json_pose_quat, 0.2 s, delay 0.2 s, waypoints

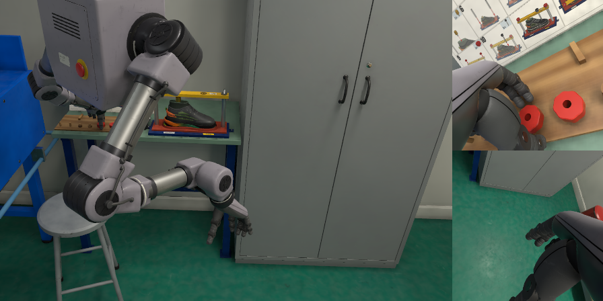R 143 -299 883, -28 -9 -96, 96 6 -29, 96, tips 15 -12 123, 26 105 124, 5 106 125, -16 106 122, -40 102 103. L 314 664 809, 0 0 -100, -51 -86 0, 50, tips 15 -15 125, 23 -79 125, 5 -80 125, -11 -40 66, -27 -38 60. Base. Camera -503 -903 1691, 63 59 -51, 70 -71 4
{"right": {"position": [0.143, -0.299, 0.883], "rotation": [0.074, -0.674, -0.724, 0.130], "gripper": 0.096, "thumb": [0.015, -0.012, 0.123], "index": [0.026, 0.105, 0.124], "middle": [0.005, 0.106, 0.125], "ring": [-0.016, 0.106, 0.122], "little": [-0.040, 0.102, 0.103]}, "left": {"position": [0.314, 0.664, 0.809], "rotation": [0.001, 0.965, -0.264, 0.001], "gripper": 0.050, "thumb": [0.015, -0.015, 0.125], "index": [0.023, -0.079, 0.125], "middle": [0.005, -0.080, 0.125], "ring": [-0.011, -0.040, 0.066], "little": [-0.027, -0.038, 0.060]}, "base": [0.000, 0.000, 0.000]}

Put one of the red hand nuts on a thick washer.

{"left": {"rotation": [0.000, 0.965, -0.263, 0.002], "gripper": 0.036, "thumb": [0.015, -0.024, 0.125], "index": [0.022, -0.071, 0.125], "middle": [0.005, -0.072, 0.125], "ring": [-0.011, -0.040, 0.065], "little": [-0.027, -0.038, 0.059]}}
